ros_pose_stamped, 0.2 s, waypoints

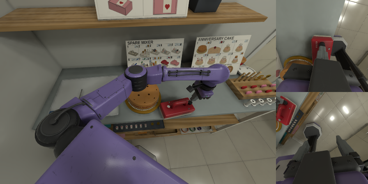R 342 -319 375, 0 0 -100, 0 -100 0, 94. L 541 -89 123, 0 0 -100, -81 -59 0, 0. Base. Head 31 55. Camera 112 37 629, 49 29 -82, 52 -86 0
right_pose: {position: {x: 0.3419, y: -0.3194, z: 0.3752}, orientation: {x: -1.000, y: 0.000, z: 0.000, w: 0.000}}
right_gripper: {position: 0.0940}
left_pose: {position: {x: 0.5407, y: -0.0885, z: 0.1232}, orientation: {x: -0.892, y: 0.452, z: -0.001, w: 0.002}}
left_gripper: {position: 0.0000}
base: {forward: 0.0000, left: 0.0000, turn_left: 0.000}
head: {pan: 0.541, tilt: 0.962}

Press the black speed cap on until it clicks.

right_pose: {position: {x: 0.3412, y: -0.3189, z: 0.3751}, orientation: {x: -1.000, y: 0.000, z: 0.000, w: 0.000}}
left_pose: {position: {x: 0.5366, y: -0.0861, z: 0.1683}, orientation: {x: -0.892, y: 0.452, z: -0.001, w: 0.001}}
left_gripper: {position: 0.0004}
base: {forward: 0.0001, left: 0.0000, turn_left: 0.000}
head: {pan: 0.539, tilt: 0.962}
